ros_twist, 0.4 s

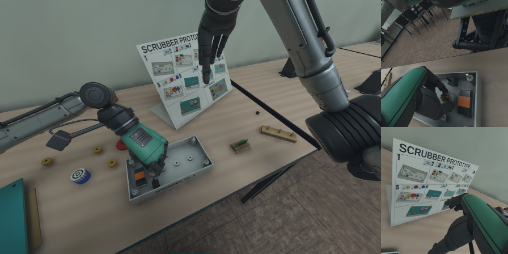R 596 -38 231, 0 0 -100, 100 0 0, 96, tips 15 -12 123, 21 106 124, 4 106 125, -13 107 122, -28 104 102. L 406 104 30, -1 -1 -100, 51 86 -1, 10, tips 16 -28 124, 15 -61 126, 7 -45 63, -10 -43 56, -22 -42 51. Base. Head 0 26. Camera 244 0 370, 69 0 -72, 0 -100 0

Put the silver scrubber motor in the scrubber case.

right_twist: {linear: {x: 0.000, y: 0.000, z: 0.000}, angular: {x: 0.00, y: 0.00, z: 0.00}}
right_gripper: {position: 0.096}
right_thumb: {thumb_x: 0.000, thumb_y: 0.000, thumb_z: 0.000}
right_index: {index_x: 0.000, index_y: 0.000, index_z: 0.000}
right_middle: {middle_x: 0.000, middle_y: 0.000, middle_z: 0.000}
right_ring: {ring_x: 0.000, ring_y: 0.000, ring_z: 0.000}
right_little: {little_x: 0.000, little_y: 0.000, little_z: 0.000}
left_twist: {linear: {x: 0.001, y: 0.001, z: -0.008}, angular: {x: 0.00, y: 0.00, z: 0.00}}
left_gripper: {position: 0.000}
left_thumb: {thumb_x: 0.000, thumb_y: 0.000, thumb_z: 0.000}
left_index: {index_x: 0.000, index_y: 0.000, index_z: 0.000}
left_middle: {middle_x: 0.000, middle_y: 0.000, middle_z: 0.000}
left_ring: {ring_x: 0.000, ring_y: 0.000, ring_z: 0.000}
left_little: {little_x: 0.000, little_y: 0.000, little_z: 0.000}
cmd_vel: {linear: {x: 0.000, y: 0.000}, angular: {z: 0.000}}
head: {pan: 0.00, tilt: 0.00}
